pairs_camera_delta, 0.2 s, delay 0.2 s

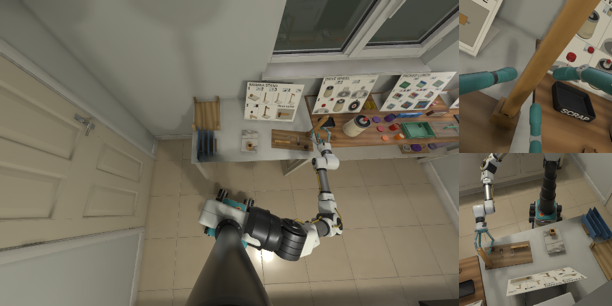R 654 -162 1137, 9 -77 63, 100 9 -3, 49, tips 0 -32 199, 26 15 199, -26 15 199. Base. Camera 1139, -1 -36 -93

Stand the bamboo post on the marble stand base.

position x=+2 y=-24 z=+19 rotation rx=-0.2 ry=+0.2 rz=+0.1 grip=+3 thumb thumb_x=+0 thumb_y=-1 thumb_z=+0 index index_x=+2 index_y=+1 index_z=+0 middle middle_x=-2 middle_y=+1 middle_z=+0 | base forward=+0 left=+0 turn_left=+0.0
